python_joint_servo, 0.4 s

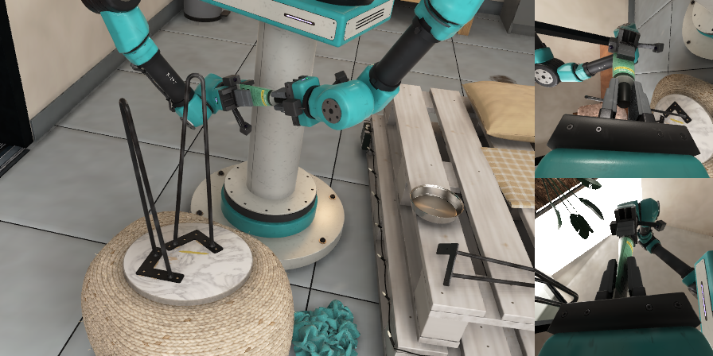R joints 4 105 103 100 99 150, 311 112 632, 29 88 38, -96 28 8, 14. L joints 43 61 130 -144 -40 -87, 338 214 674, -23 -91 -36, -1 37 -93, 20. Camera 1239 767 1221, -68 -43 -59, -58 81 9
right.servo_j([0.076, 1.839, 1.804, 1.737, 1.722, 2.626])
right.gripper.move(0.014)
left.servo_j([0.747, 1.072, 2.265, -2.515, -0.706, -1.513])
left.gripper.move(0.020)

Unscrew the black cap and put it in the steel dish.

right.servo_j([0.072, 1.842, 1.800, 1.737, 1.731, 2.518])
right.gripper.move(0.011)
left.servo_j([0.751, 1.073, 2.262, -2.517, -0.713, -0.661])
left.gripper.move(0.014)
